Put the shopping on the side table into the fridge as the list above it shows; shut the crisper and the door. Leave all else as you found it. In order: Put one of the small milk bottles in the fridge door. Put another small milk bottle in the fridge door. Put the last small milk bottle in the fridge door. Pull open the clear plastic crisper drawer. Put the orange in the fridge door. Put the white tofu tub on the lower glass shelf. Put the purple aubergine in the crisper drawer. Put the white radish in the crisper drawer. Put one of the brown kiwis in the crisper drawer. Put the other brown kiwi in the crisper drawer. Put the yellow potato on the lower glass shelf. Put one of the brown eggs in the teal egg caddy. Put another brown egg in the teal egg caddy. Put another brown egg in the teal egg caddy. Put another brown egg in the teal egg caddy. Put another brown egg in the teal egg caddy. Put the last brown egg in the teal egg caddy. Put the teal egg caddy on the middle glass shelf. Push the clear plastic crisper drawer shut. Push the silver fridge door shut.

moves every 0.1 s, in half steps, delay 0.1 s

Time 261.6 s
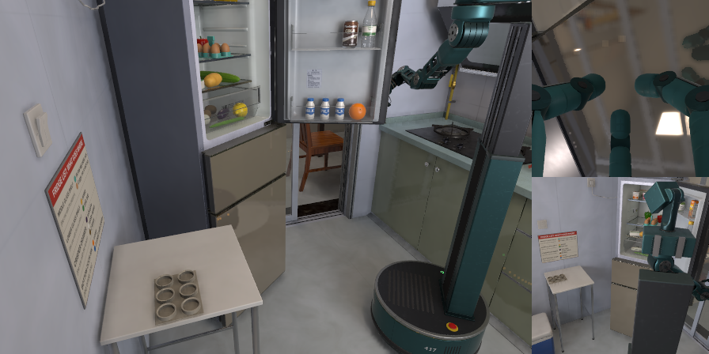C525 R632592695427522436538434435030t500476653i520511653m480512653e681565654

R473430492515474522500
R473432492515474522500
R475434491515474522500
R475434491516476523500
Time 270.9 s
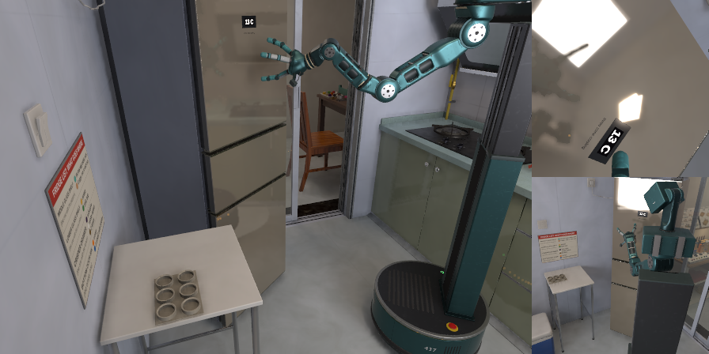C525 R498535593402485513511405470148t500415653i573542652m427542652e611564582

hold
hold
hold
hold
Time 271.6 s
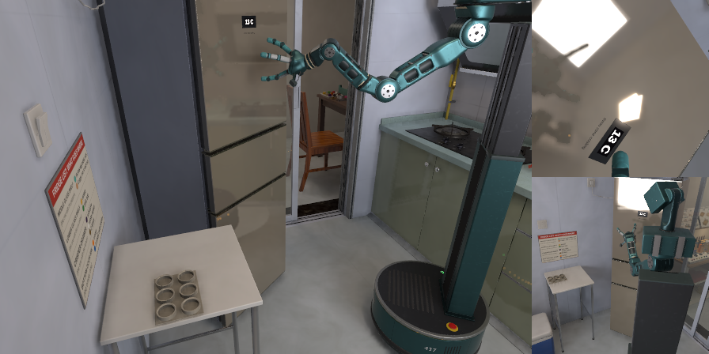C525 R498535593402485513511405470148t500416653i573542652m427542652e611564582

done
